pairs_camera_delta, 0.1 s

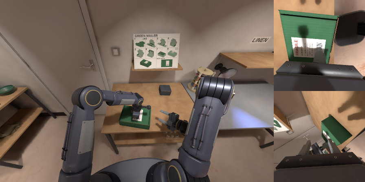R 183 186 687, -64 -22 74, -8 97 22, 60. L 1 219 756, 0 74 68, -17 67 -73, 0. Base. Camera 768, 0 -74 -68

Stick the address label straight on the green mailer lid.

R: position x=+0 y=+0 z=+1 rotation rx=+0.0 ry=+0.0 rz=-0.1 | L: position x=+0 y=+8 z=+5 rotation rx=-0.2 ry=+0.0 rz=-0.1 | base forward=+0 left=+0 turn_left=+0.0
